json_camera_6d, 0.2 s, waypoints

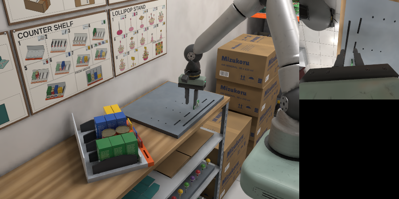R 185 10 1266, 3 89 45, -92 -15 36, 25. Base. Camera 688, -3 -89 -45
{"arm": {"position": [0.185, 0.010, 1.266], "rotation": [-0.392, 0.422, -0.818, -0.920, -0.154, 0.362], "gripper": 0.025}, "base": [0.000, 0.000, 0.000]}

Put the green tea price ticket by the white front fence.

{"arm": {"position": [0.207, -0.008, 1.312], "rotation": [-0.478, 0.412, -0.776, -0.878, -0.198, 0.436], "gripper": 0.025}, "base": [0.000, 0.000, 0.000]}
